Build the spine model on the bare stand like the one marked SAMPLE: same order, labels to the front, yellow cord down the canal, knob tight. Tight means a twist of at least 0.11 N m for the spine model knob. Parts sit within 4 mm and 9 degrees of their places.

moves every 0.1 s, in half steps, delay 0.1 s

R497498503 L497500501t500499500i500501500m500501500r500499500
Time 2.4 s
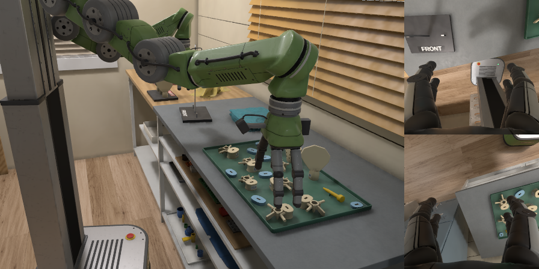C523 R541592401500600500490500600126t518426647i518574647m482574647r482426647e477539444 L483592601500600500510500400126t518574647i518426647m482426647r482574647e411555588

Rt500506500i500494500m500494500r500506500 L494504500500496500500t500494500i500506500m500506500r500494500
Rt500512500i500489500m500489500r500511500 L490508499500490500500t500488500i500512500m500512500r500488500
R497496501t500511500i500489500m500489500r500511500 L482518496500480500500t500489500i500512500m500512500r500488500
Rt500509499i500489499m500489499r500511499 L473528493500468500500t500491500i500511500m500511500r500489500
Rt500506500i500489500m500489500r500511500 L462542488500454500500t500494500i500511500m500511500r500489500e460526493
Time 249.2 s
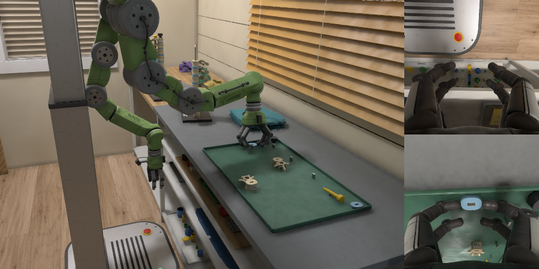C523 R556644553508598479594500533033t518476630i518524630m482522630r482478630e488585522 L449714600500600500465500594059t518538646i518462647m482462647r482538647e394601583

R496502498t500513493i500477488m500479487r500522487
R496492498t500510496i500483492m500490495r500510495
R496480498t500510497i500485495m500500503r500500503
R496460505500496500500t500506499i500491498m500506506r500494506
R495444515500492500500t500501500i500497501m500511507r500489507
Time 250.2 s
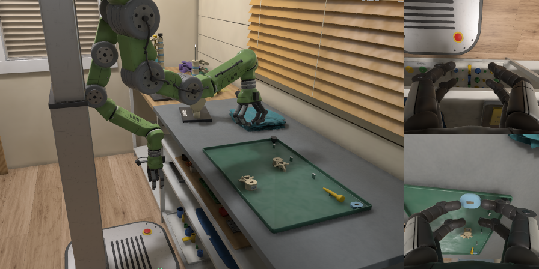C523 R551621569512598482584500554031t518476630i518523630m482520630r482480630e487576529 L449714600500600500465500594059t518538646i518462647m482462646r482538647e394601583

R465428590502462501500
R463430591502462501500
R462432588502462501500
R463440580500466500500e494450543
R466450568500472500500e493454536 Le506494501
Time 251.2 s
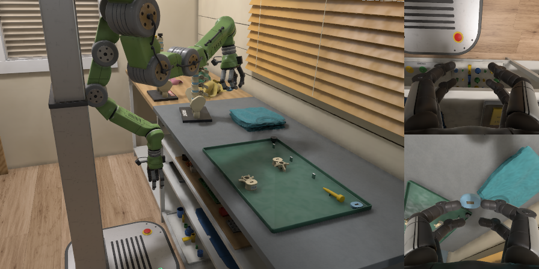C523 R537598600518598489552500586031t518476630i518523630m482520630r482480630e485559546 L449714600500600500465500594059t518538646i518462647m482462647r482538647e394600583

hold
hold
R499494497 L500496500
R499484497e502484501 L500484500e498490499
R498468499e502468501 L499468497e498472499
R498454499e502456501 L499454497e498458499
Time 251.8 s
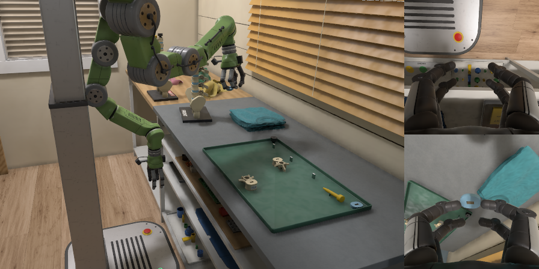C523 R537596600518598489552500585031t518476630i518523630m482520630r482480630e485556546 L449711600500600500465500594059t518538646i518462647m482462647r482538647e393597583

R499444497e502448501 L498446499e495454498
R499446497e502450501 L500448500e496456498
R499454497e502458501 L501456498e500458500
R499460497e502460501 L501458498e502458501
R499458497e500458500 L498456499e500458500
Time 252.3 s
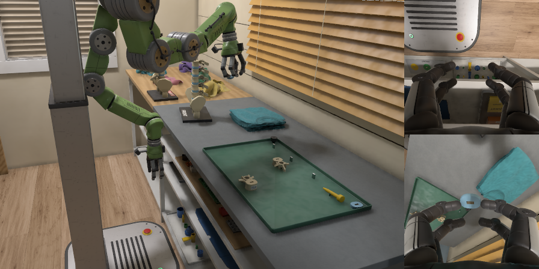C523 R537582600518598489552500585031t518476630i518523630m482520630r482480630e485543546 L449697600500600500465500594059t518538646i518462647m482462647r482538647e393585583

R499456497e500458500 L498458499e500458500
R497460497e500460500 L498462499e502460501
R497468497e500466500 L501470498e507462503
R499484497e500480500 L501482498e510474502
hold
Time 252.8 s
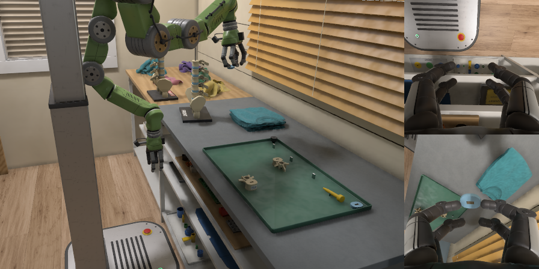C523 R537573600518598489552500585031t518476630i518523630m482520630r482480630e485534546 L449689600500600500465500594059t518538646i518462647m482462646r482538647e394576583

R499500497
hold
hold
R493494510500496500500
R487488525500490500500
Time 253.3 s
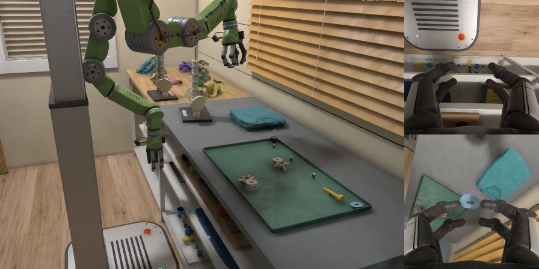C523 R537573601518598489552500586031t518476630i518523630m482520630r482480630e485534546 L449689600500600500465500594059t518538646i518462647m482462647r482538647e394576583

R476480546500482500500
R465472565500474500500
R452462584500468500500
R442456593500464500500 L498500499
R433452593503462499500
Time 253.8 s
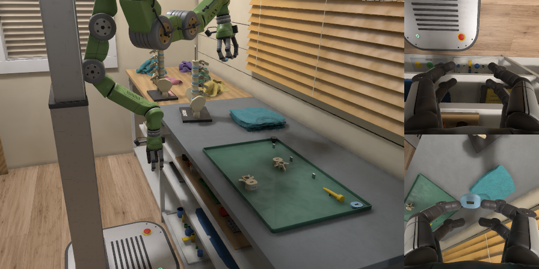C523 R529567618520598492532501595031t518476630i518523630m482520630r482480630e482526558 L449689600500600500465500594059t518538646i518462647m482462646r482538647e394576583

R429452587503462499500
R429452578503466499500
R430452570503468499500
R435454559503470499500
R442460549503474499500
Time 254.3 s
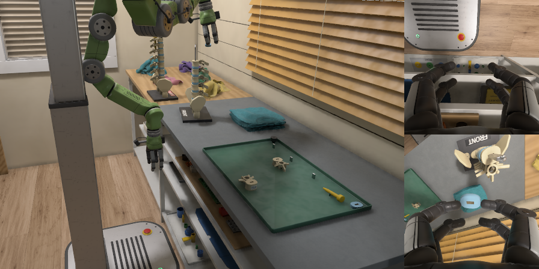C523 R510555640522598499501501600031t518476630i518523630m482520630r482480630e474514570 L449689600500600500465500594059t518538646i518462647m482462646r482538647e394576583

R451468537502480501500e477464523
R460478526500484500500e482468516
R471488516500490500500 Le498502499
R482498507502494501500
R490504502
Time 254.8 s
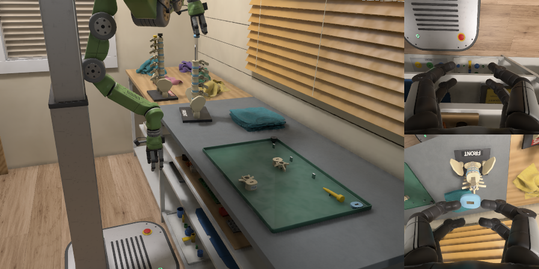C523 R500549648522598503485501599031t518476630i518523630m482520630r482480630e470508574 L449689600500600500465500594059t518538646i518462647m482462646r482538647e394576583

R496508498
R499508497
R499504497
R499500497
hold
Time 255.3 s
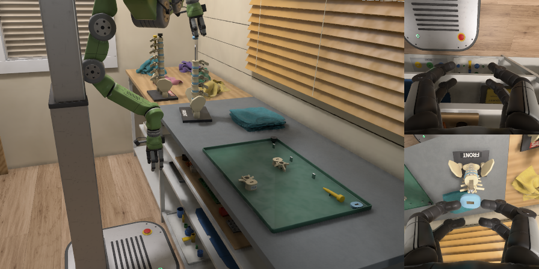C523 R499551649522598503485500599031t518476630i518523630m482520630r482480630e470509574 L449689600500600500465500594059t518538646i518462647m482462646r482538647e394576583

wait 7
R498498495
hold
hold
hold
R499504497495498498500
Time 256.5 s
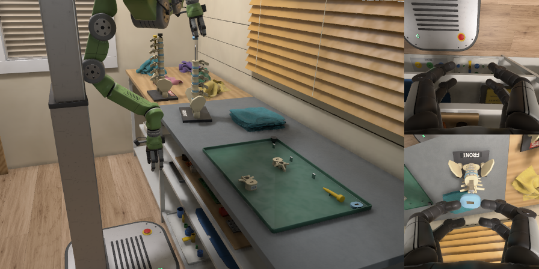C523 R499551649522598503485500599031t518476630i518523630m482520630r482480630e470510573 L449689600500600500465500594059t518538646i518462647m482462646r482538647e394576583

R500510500488498497500
R499518502486500498500
R499524502486500498500
R498522499490500498500
R497516497
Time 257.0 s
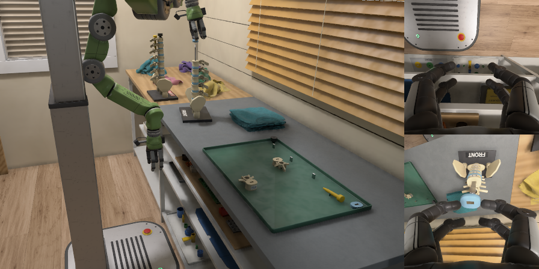C523 R500556649524597492485512598031t518476630i518523630m482520630r482480630e470503579 L449689600500600500465500594059t518538646i518462647m482462646r482538647e394576583

R498512495
R500508496
R500502496
hold
hold
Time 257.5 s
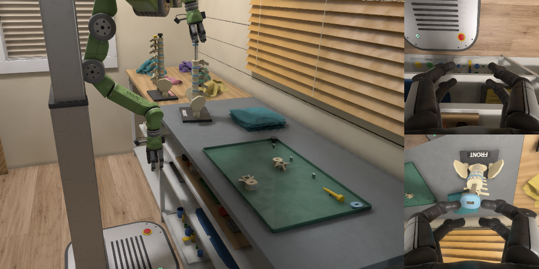C523 R500558649524597492485512598031t518476630i518523630m482520630r482480630e469505578 L449689600500600500465500594059t518538646i518462647m482462647r482538647e394576583

hold
hold
R499504497
R499514497
R499534497
R497554497
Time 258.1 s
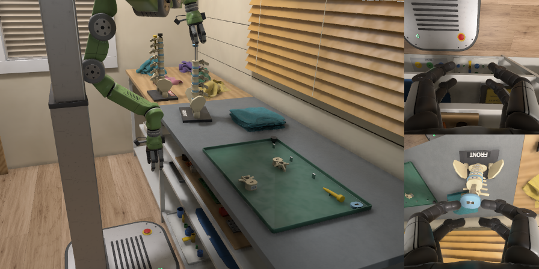C523 R500562649524597492485512598031t518476630i518523630m482520630r482480630e470507579 L449689600500600500465500594059t518538646i518462647m482462646r482538647e394576583

R497566497
R499564497
R499546497
R499522497
R497506497t500501500
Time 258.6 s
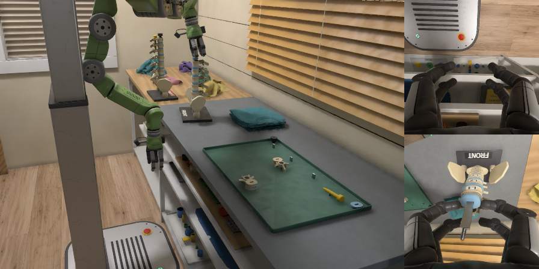C523 R500575649524597492485512598031t518476630i518523630m482520630r482480630e469513578 L449689600500600500465500594059t518538646i518462647m482462646r482538647e394576583

Rt500499500i500501500
Ri500502500m500502500r500498500
Rt500497500i500503500m500503500r500497500
Rt500497500i500503500m500504500r500496500
Rt500494500i500506500m500507500r500493500
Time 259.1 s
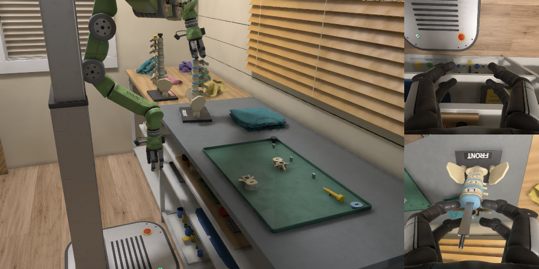C523 R499576649524597492485512598036t518473630i518525630m482523630r482478630e469514578 L449689600500600500465500594059t518538646i518462647m482462646r482538647e394576583

R500498496m500508500r500492500
Rt500497500
hold
hold
Rt501501500
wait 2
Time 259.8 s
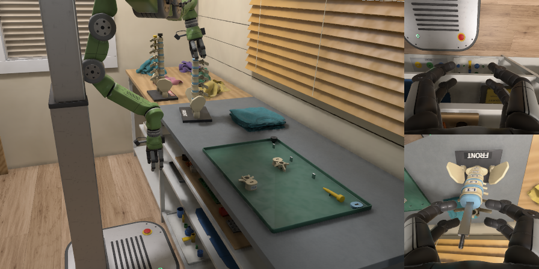C523 R499576649524597492485512598045t519469630i518530631m482530630r482470630e469514578 L449689600500600500465500594059t518538646i518462647m482462647r482538647e394576583

R489492495
R475486493
R455476489e475508491 Le501500498
R440468487
R438460486
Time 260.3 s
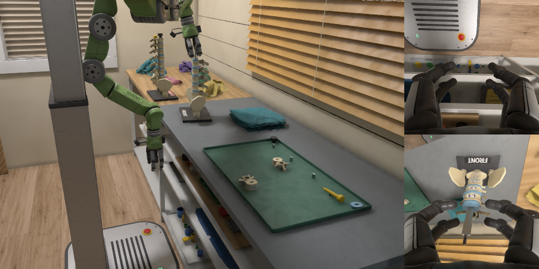C523 R491571648524597493485511598045t519470630i518530631m482530630r482470630e465516576 L449689600500600500465500594059t518538646i518462647m482462646r482538647e394576583

R446456489
R465462491
R481472494
R493486495
hold
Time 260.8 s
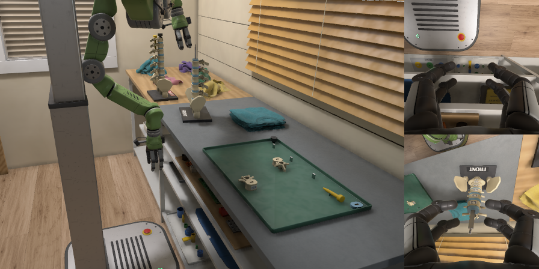C523 R483563647524597492485512598045t519470630i518530631m482530630r482470630e461514575 L449689600500600500465500594059t518538646i518462647m482462647r482538647e394576583

hold
Rm500500501r500499501
Rt500495506i500505506m500505506r500494506
Rt500485513i500519514m500519514r500481514
Rt500469516i500534516m500533516r500467516
Rt499466511i500537510m500536510r500464510
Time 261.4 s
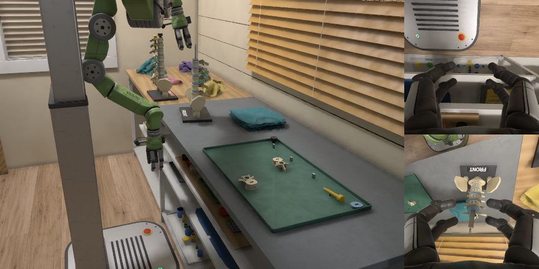C523 R483563647524597492485512598066t519460640i518542641m482542640r482458641e461514575 L449689600500600500465500594059t518538646i518462647m482462646r482538647e394576583

Rt499475504
Rt500485499m500512499r500488499
hold
Rt500497499r500499500
R497496497
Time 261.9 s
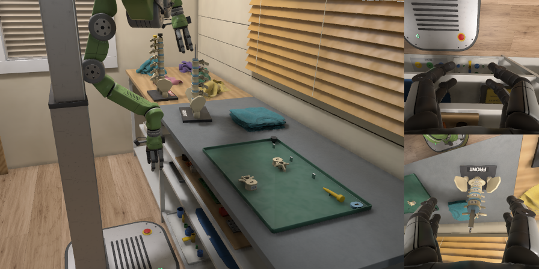C523 R483563647524597492485512598126t519426647i518574647m482573646r482426647e461514575 L449689600500600500465500594059t518538646i518462647m482462646r482538647e394576583

R499486497
R499470497
R500446496
R498426495
R502410495
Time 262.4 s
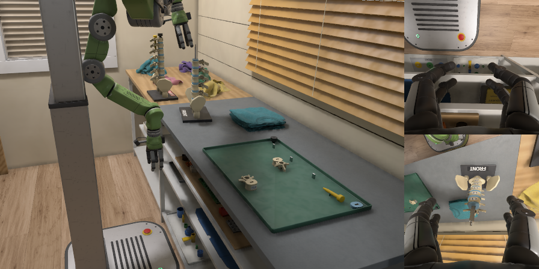C523 R483555647524597492485512598126t518426646i518574647m482574646r482426647e461507576 L449689600500600500465500594059t518538646i518462647m482462646r482538647e394576583

R508406491497498501500t500504500i500498500m500496500r500503500
R525424478497494503500t500509500i500492500m500491500r500509500e517450496
R546454465495490507500t500512500i500489500m500487500r500511500e528480486
R569492447492484509500t500511500i500490499m500488500r500511499e542504475
R588516434491480511500t500508500i500490499m500488500r500510499e551520463
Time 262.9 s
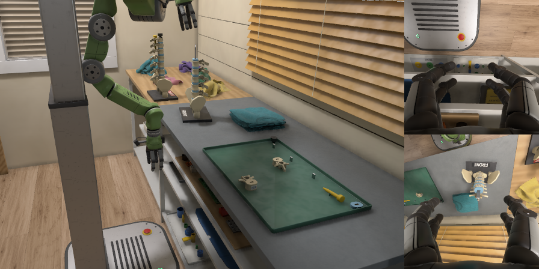C523 R490537642521597491479513597112t518437647i518564647m482563647r482436647e467497573 L449689600500600500465500594059t518538646i518462647m482462646r482538647e394576583

R595536422488476512500t500505500i500489500m500488500r500511500e552534455 Le496502498
R596544415490474513500t500504500i500488500m500488500r500512500e554540452 Le500498500
R592548409490474513500t500505500i500488500m500488500r500513500e551536448
R586548407492474514500t500507500i500488500m500488500r500512500e547532446
R581550404493474516500t500508500i500488500m500488500r500512500e544540445 Le500500500
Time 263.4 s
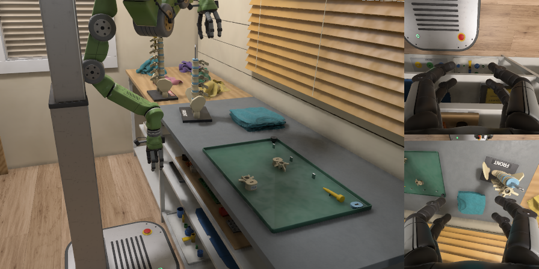C523 R515548621512598487456517588086t518446647i518548647m482545647r482453646e480507559 L449689600500600500465500594059t518538646i518462647m482462647r482538647e394576583

R578550401495474517500t500509500i500488500m500488500r500512500
R573552397497472516500t500509500i500488500m500495500r500511500
R567554392497472516500t500509500i500495500m500495500r500505500
R561554389500472515500t500509500i500495500m500496500r500504500
R555554389502472516500t500507500i500499500m500499500r500501500
